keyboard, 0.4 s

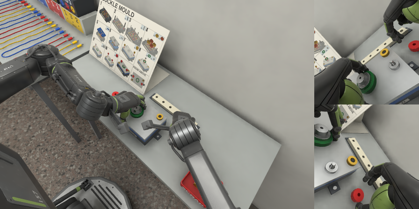R 94 596 297, 0 100 0, 21 0 98, 48, tips 15 15 124, 24 78 125, 6 78 125, -10 40 66, -22 39 59. L -64 580 361, 6 99 12, -68 13 -72, 83, tips 15 3 125, 24 -95 126, 6 -96 126, -10 -43 56, -22 -42 51. Base. Camera 649, 4 82 57, 100 -4 0

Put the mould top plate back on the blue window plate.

L> a1 f1 z13 thumb 0 18 -2 index 1 -13 -2 middle 0 -16 0 ring 0 1 4 little 0 1 3
